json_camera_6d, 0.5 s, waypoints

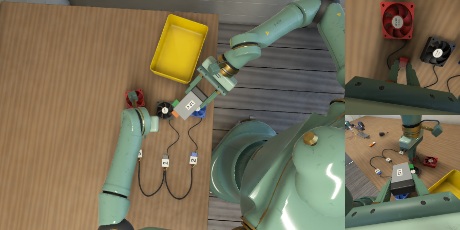R 73 -55 930, -60 61 52, -71 -71 2, 52. L -98 35 1022, 1 7 100, 100 0 -1, 20. Camera 1041, -1 -8 -100
{"right": {"position": [0.073, -0.055, 0.930], "rotation": [-0.375, 0.355, -0.856, -0.709, -0.705, 0.017], "gripper": 0.052}, "left": {"position": [-0.098, 0.035, 1.022], "rotation": [0.000, -0.997, 0.072, 1.000, -0.001, -0.006], "gripper": 0.020}}

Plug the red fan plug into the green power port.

{"right": {"position": [0.048, 0.002, 0.930], "rotation": [-0.429, 0.387, -0.816, -0.717, -0.696, 0.047], "gripper": 0.042}, "left": {"position": [-0.091, 0.027, 0.989], "rotation": [0.353, -0.936, -0.002, 0.936, 0.353, 0.020], "gripper": 0.000}}
